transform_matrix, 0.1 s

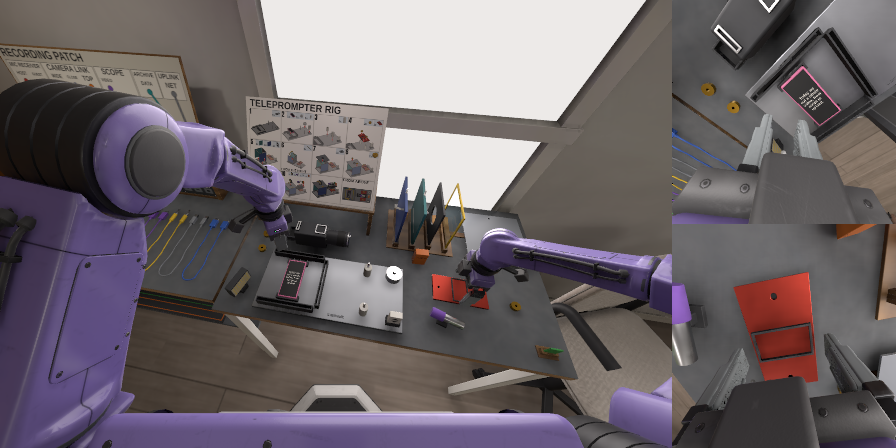R 437 -381 842, 0 0 -100, 98 -20 0, 94. L 519 159 957, -1 1 -100, -91 -43 0, 29. Base. Head 0 52. Camera 125 0 1529, 62 0 -78, 0 -100 0
right matrix: 0.196 0.981 0.001 0.437 0.981 -0.196 -0.003 -0.381 -0.002 0.001 -1.000 0.842; gripper: 0.094
left matrix: 0.425 -0.905 -0.006 0.519 -0.905 -0.425 0.007 0.159 -0.009 0.002 -1.000 0.957; gripper: 0.029
base: 0.000 0.000 0.000
head: 0.000 0.899

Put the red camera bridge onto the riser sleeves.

right matrix: 0.198 0.980 0.002 0.438 0.980 -0.198 -0.003 -0.381 -0.003 0.002 -1.000 0.838
left matrix: 0.425 -0.905 -0.006 0.519 -0.905 -0.425 0.007 0.158 -0.009 0.003 -1.000 0.957
